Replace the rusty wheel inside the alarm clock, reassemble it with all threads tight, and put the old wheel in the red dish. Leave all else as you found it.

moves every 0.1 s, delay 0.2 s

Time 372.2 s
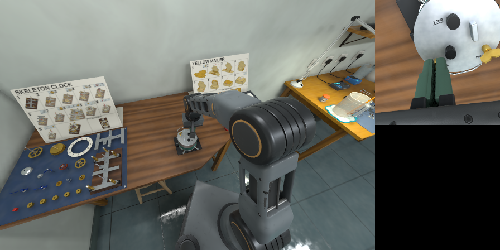C552 R511644349499600500401499486002e538549282 E517552

R501500500500520500500
R501500500500539500500
R500500500500549500500
R500500500499550500500
R500500500499550500500
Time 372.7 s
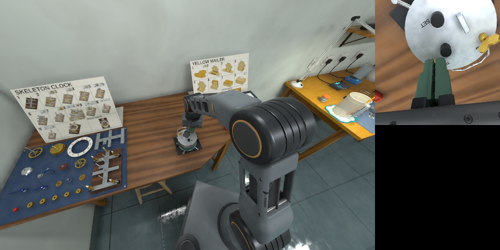C552 R511644349499600500401499512001e538549282 E517552

R500500500500548500500
R500500500500541500500
R500500500500532500500
R500500500500519500500
hold
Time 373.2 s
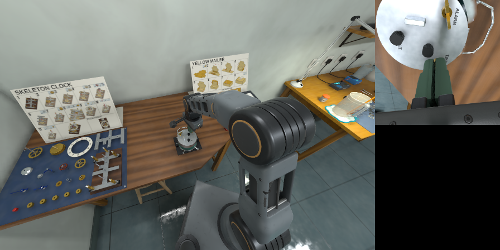C552 R511644349500600500448500585001e538549282 E517552

hold
hold
R500500500500500500519
hold
hold
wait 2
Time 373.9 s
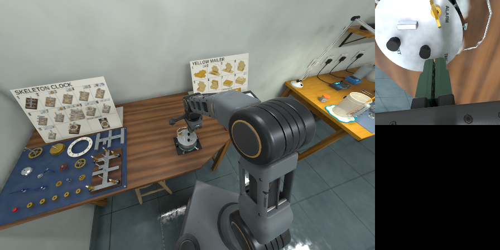C552 R511644349500600500457500590001e538549282 E517552

hold
hold
hold
R500495500
R500487500
R501479499
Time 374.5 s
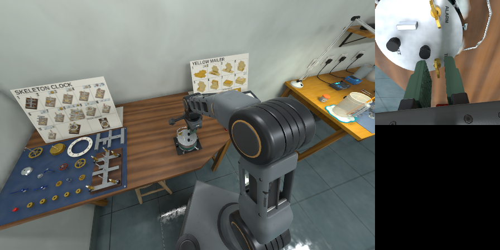C552 R511644349500600500457500590020e538549282 E517552

R502473496
R504469490500500500540
R508467482500500500540
R511467474500500500540
R513468470500500500540
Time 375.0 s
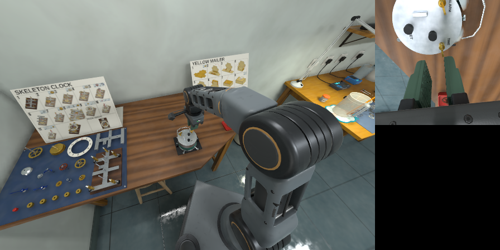C552 R512631346500600500457500590020e541546276 E517552

R511472472499500500540
R509479479499500500540
R506488487499500500540
R503495494500500500534
hold
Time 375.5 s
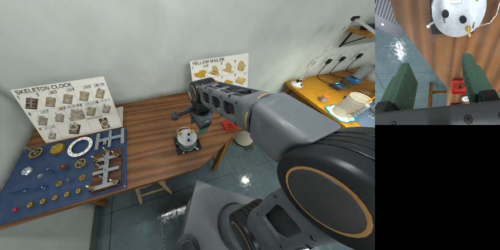C552 R517617334500600500457500590064e547540259 E517552

hold
hold
hold
hold
hold
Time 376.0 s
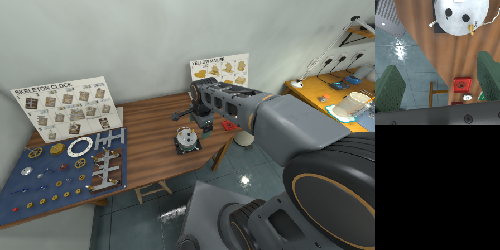C552 R518616333500600500457500590094e548540257 E517552

hold
hold
hold
hold
hold
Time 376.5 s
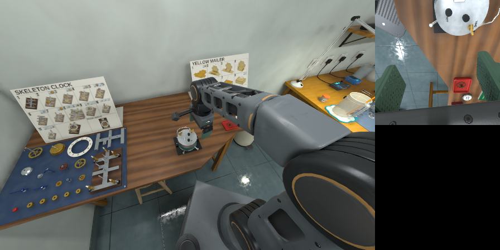C552 R518616333500600500457500590094e548540257 E517552

hold
hold
hold
hold
hold
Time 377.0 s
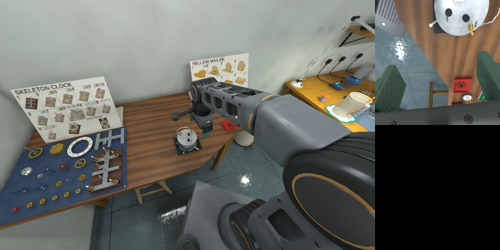C552 R518616333500600500457500590094e548540258 E517552

done
